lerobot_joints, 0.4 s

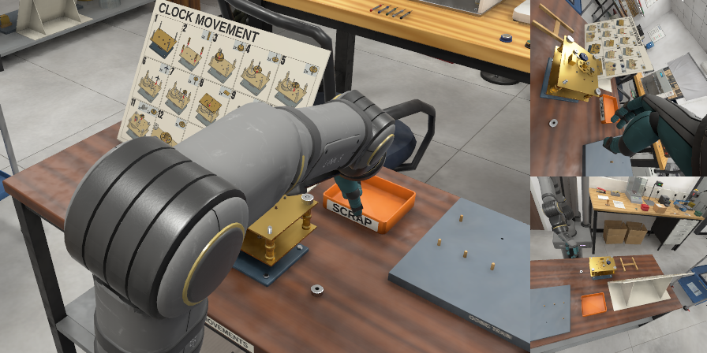R joints -52 -17 -49 124 11 28 -54, 453 42 193, 21 -13 -97, 74 67 6, 24, tips 12 21 104, 21 58 106, 5 58 105. Torso joints 530. Base. Camera -143 -296 702, 63 52 -57, 63 -78 -1
{"j1.pos": -52.2, "j2.pos": -16.6, "j3.pos": -48.8, "j4.pos": 123.9, "j5.pos": 10.6, "j6.pos": 28.4, "j7.pos": -54.1, "grip.pos": 30, "thumb_x.pos": 12.4, "thumb_y.pos": 20.7, "thumb_z.pos": 104.5, "index_x.pos": 20.5, "index_y.pos": 57.9, "index_z.pos": 105.5, "middle_x.pos": 4.9, "middle_y.pos": 57.5, "middle_z.pos": 105.1, "t1.pos": 530.1, "forward.pos": 0.0, "left.pos": 0.0, "turn_left.pos": 0.0}

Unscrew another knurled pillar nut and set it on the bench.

{"j1.pos": -26.8, "j2.pos": -6.7, "j3.pos": -25.4, "j4.pos": 122.5, "j5.pos": 29.0, "j6.pos": 34.1, "j7.pos": -67.6, "grip.pos": 31, "thumb_x.pos": 12.5, "thumb_y.pos": 20.4, "thumb_z.pos": 104.5, "index_x.pos": 20.5, "index_y.pos": 58.0, "index_z.pos": 105.5, "middle_x.pos": 4.8, "middle_y.pos": 57.6, "middle_z.pos": 105.1, "t1.pos": 530.1, "forward.pos": -0.1, "left.pos": -0.1, "turn_left.pos": 0.0}
